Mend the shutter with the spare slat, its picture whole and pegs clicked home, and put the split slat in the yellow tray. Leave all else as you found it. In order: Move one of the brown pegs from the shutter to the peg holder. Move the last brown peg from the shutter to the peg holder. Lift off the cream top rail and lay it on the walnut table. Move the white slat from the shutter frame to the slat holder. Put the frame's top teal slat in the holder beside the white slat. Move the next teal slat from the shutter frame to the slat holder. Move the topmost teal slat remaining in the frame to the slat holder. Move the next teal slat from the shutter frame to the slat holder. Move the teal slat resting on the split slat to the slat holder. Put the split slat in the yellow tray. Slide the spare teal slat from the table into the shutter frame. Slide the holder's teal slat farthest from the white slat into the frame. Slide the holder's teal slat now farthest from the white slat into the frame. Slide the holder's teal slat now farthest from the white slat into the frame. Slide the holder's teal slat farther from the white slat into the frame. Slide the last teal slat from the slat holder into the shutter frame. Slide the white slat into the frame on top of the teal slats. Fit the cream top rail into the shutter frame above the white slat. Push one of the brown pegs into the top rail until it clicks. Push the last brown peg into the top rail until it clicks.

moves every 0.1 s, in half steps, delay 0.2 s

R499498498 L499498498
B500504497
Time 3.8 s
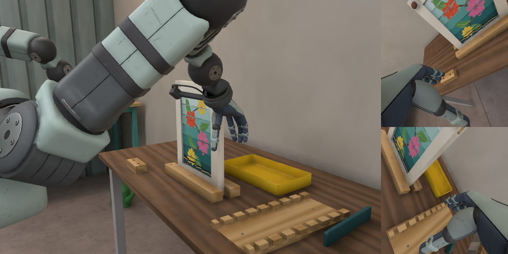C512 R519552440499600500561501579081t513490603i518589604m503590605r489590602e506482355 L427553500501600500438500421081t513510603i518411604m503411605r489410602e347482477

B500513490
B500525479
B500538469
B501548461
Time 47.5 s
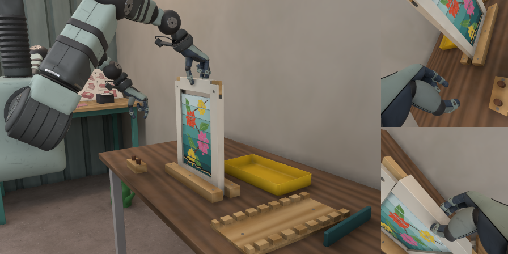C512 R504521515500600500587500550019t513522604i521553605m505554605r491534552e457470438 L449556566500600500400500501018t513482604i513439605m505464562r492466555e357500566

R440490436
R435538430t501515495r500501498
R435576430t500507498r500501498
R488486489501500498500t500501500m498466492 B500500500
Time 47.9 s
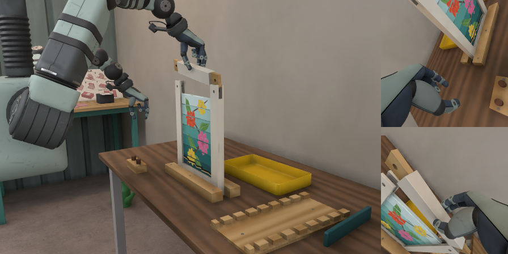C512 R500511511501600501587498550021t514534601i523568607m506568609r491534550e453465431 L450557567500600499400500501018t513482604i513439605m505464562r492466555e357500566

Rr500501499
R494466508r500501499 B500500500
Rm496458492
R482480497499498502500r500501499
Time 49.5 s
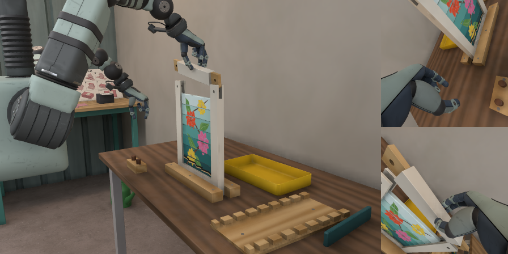C512 R501511510504600503587495549020t514534601i522566607m506566609r491536547e454465430 L450557567500600500400500501018t513482604i513439605m505464562r492466555e356500566

R492482497494498498500
R490478497491500496500t501511496i497481495m499480493
R490474497489500495500
R488478496489498495500t501507498i497483496
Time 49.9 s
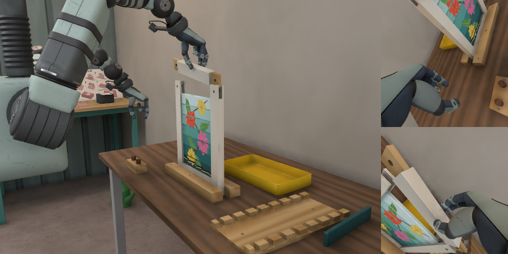C512 R502510510504600501587496549020t513530602i522562607m506562608r491536547e452465432 L450557567500600500400500501018t513482604i513439605m505464562r492466555e357500567

R489486495492498497500t500501500
Rt500501500i499490498m500495499
Rt501503499i499494498
Rt499490505i501502502m500503504r500497509
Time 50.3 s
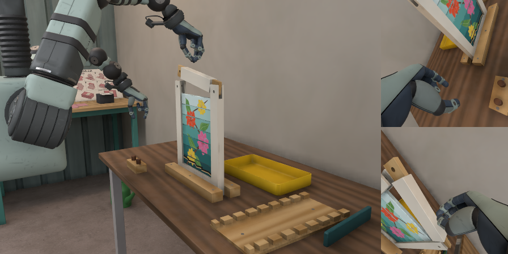C512 R500505510508600495586496550000t514540599i519547604m505545602r491536547e447465437 L449556566500600500400500501018t513482604i513439605m505464562r492466555e357500566

Rt499493505i501499502m500500503
Rt499495504m500499502
Rt500496501i500499500m500502500
R500500497502500501500t500494500i499507499m500508500
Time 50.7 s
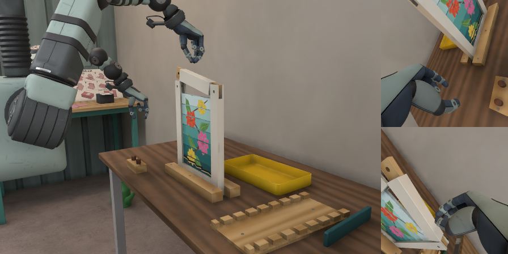C512 R501505510508600494586496550000t513534603i520547605m505546605r491533553e448465437 L450557566500600500400500501018t513482604i513439605m505464562r492466555e357500567

R503504500505500504500t500491500i500511500m500512500
R504506501506500505500t500489500i500513500m500512500
R503506500506500505500t500488500i500512500m500512500
R503504500506500505500t500488500i500511500m500511500
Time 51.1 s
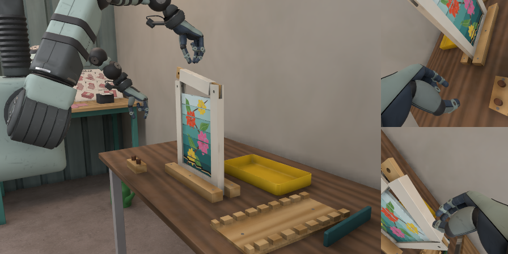C512 R501506510507600496586496550011t513528604i520550605m505551605r491533555e448465437 L449556566500600500400500501018t513482604i513439605m505464562r492466555e357500567

R503504500506500505500t500492500
R503506500505500504500
R503506500505500504500
R502504501506500505500
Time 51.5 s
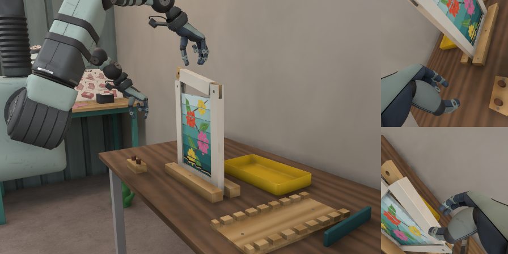C512 R502507511503600500587497550037t513515605i520564605m505565605r491533555e451466435 L449556566500600500400500501018t513482604i513439605m505464562r492466555e357500567

R503504500506500505500
R503506500506500505500
R503506500506500505500
R502506501506500505500
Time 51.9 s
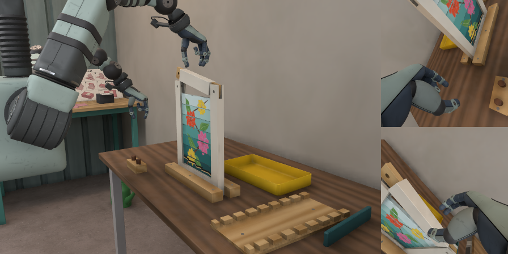C512 R503508512500600504587498550040t513513605i520565605m505566605r491533555e454466434 L450556566500600500400500501018t513482604i513439605m505464562r492466555e357500567

R504504501506500502500
R504504501506500502500
R503506500506500505500
R502506501506500505500
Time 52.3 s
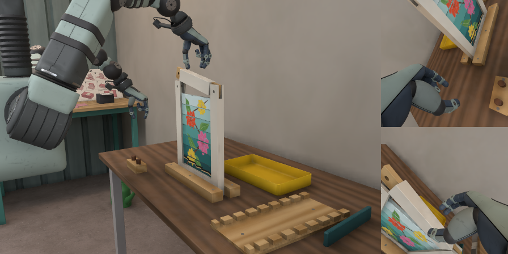C512 R503510513497600508587499550040t513513605i520565605m505566605r491533555e457467432 L450556566500600500400500501018t513482604i513439605m505464562r492466555e357500567

R502504501506500505500
R502506501506500505500
R502512501506500505500
R502522501
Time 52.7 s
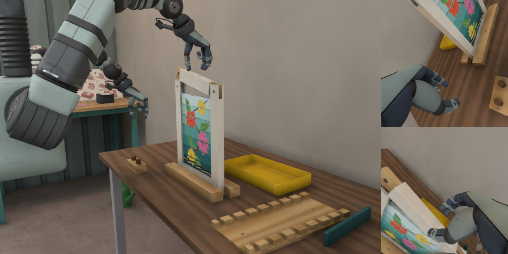C512 R504511514494599513587499550040t513513605i520565605m505566605r491533555e459468431 L450556566500600500400500501018t513482604i513439605m505464562r492466555e357500567

R499530502
R496532502
R496530502
R497520500
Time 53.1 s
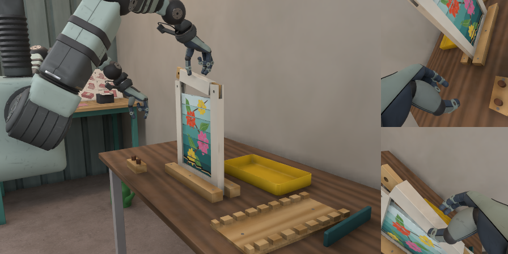C512 R504515515491598515587500550040t513513605i520565605m505566605r491533555e463469429 L450556566500600500400500501018t513482604i513439605m505464562r492466555e357500567

R498508499
hold
hold
hold
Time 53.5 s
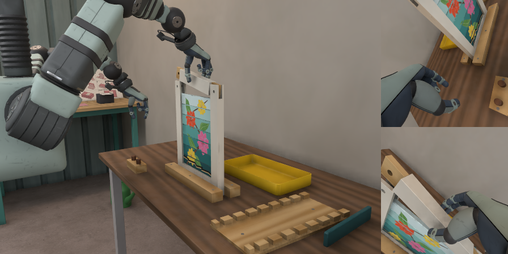C512 R504520516491598516587500550040t513513605i520565605m505566605r491533555e464470430 L450556566500600500400500501018t513482604i513439605m505464562r492466555e357500567

Rt501505500i498497500m498496500
Rt502516500i498492501m498491502
Ri499492501m498492502
Ri500492501m499491502
Rt501510499i500492500m500489499
Rt501513498i500492500m500489499
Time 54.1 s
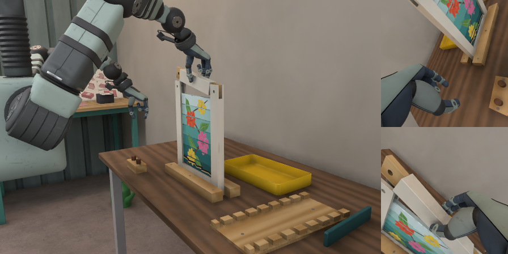C512 R504520516491598515587500550023t514524605i518559606m503559607r491533555e464470430 L450556566500600500400500501018t513482604i513439605m505464562r492466555e357500567

Rt501519496i500492500m501487497
Rt501523493i499492500
Ri499490498
Rt500521493
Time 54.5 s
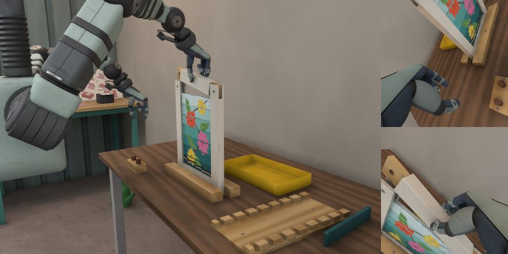C512 R504520516492598516587500550019t514525606i519557608m502556609r491533555e464470430 L449556566500600500400500501018t513482604i513439605m505464562r492466555e357500567

Rt499519494
hold
R500500497
R500488497
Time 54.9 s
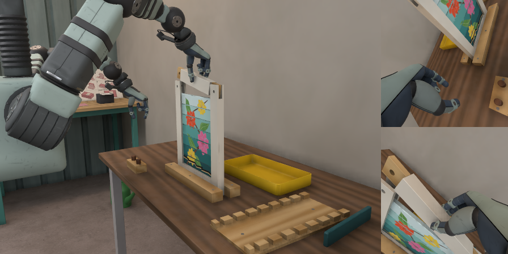C512 R504520516492598516587500550019t513525606i519557608m503556609r491533555e464470430 L449556566500600500400500501018t513482604i513439605m505464562r492466555e357500567

R500474497498500499500
R497466498494500495500
R497466498488500493500
R497468498486500492500
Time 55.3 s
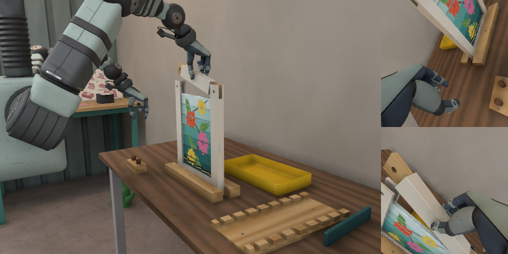C512 R504517516492599514587500550019t513525606i519556608m503556609r491533555e463469430 L450557566500600500400500501018t513482604i513439605m505464562r492466555e357500567

R497470500486500492500
R498474499488500493500
R497476498490500493500
R498484496494500495500
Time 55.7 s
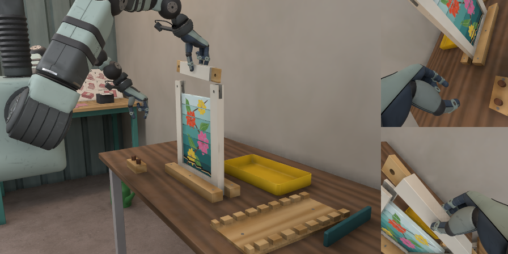C512 R504510516498600504587500550019t513525606i519556608m503556609r491533555e455468437 L449556566500600500400500501018t513482604i513439605m505464562r492466555e357500567

hold
hold
hold
hold
